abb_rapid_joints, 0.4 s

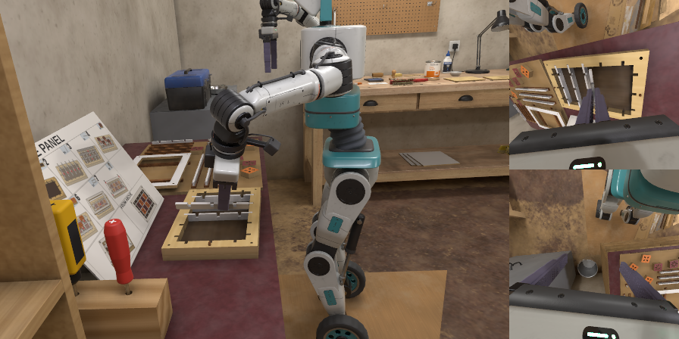R joints 135 54 -100 124 -54 98 -110, 309 -208 281, 0 0 -100, 0 100 0, 128. L joints 102 100 -107 47 117 -94 -40, 249 704 81, 25 -37 -89, -17 89 -42, 5. Torso joints 386. Base. Camera -19 1447 450, 23 -91 -35, -97 -23 -5
T_ROB_R: MoveAbsJ [135.0,54.0,-100.2,123.7,-53.6,97.6,-110.1], vmax, fine, tool0;
T_ROB_R: g_MoveTo 128.0;
T_ROB_L: MoveAbsJ [102.2,99.7,-107.1,46.6,117.3,-93.7,-40.0], vmax, fine, tool0;
T_ROB_L: g_MoveTo 5.3;
Set_torso [386.1];
Set_base [0.0,0.0,0.0];

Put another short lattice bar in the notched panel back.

T_ROB_R: MoveAbsJ [135.0,53.9,-100.2,123.7,-53.6,97.6,-110.1], vmax, fine, tool0;
T_ROB_L: MoveAbsJ [100.8,97.1,-114.7,41.2,124.0,-90.2,-45.5], vmax, fine, tool0;
T_ROB_L: g_MoveTo 0.3;
